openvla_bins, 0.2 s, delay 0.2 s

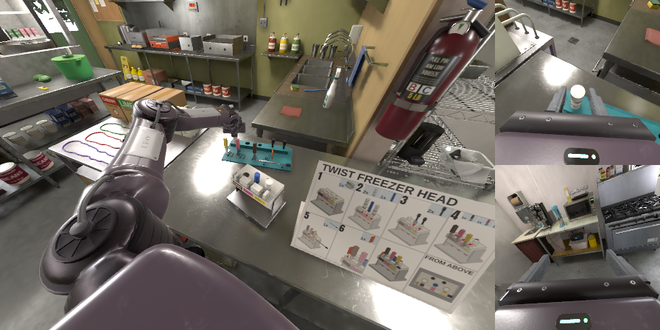R 537 434 -224, 95 30 6, -23 83 -52, 110. L -71 -194 919, -5 -10 99, 100 -4 4, 42. Base. Head 40 44. Camera 610, 0 -72 -69

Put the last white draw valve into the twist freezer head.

128 128 128 128 128 128 255 128 128 128 128 128 128 98 128 128 128 128 128
